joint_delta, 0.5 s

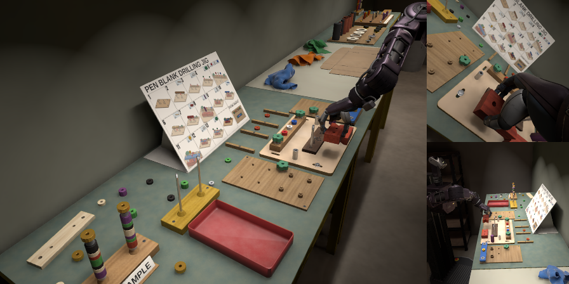R joints 113 20 -114 130 56 -68 104, 412 36 93, 0 0 -100, 95 30 0, 41, tips 12 11 105, 20 65 105, 5 65 106, -9 36 47, -18 35 43. Torso joints 629. Base. Camera -35 866 588, 67 -54 -51, -65 -76 -5

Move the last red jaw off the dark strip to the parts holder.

R411477443488376489556485t501524495i500489498m500489497r500499500l500500500 T499 B500500500
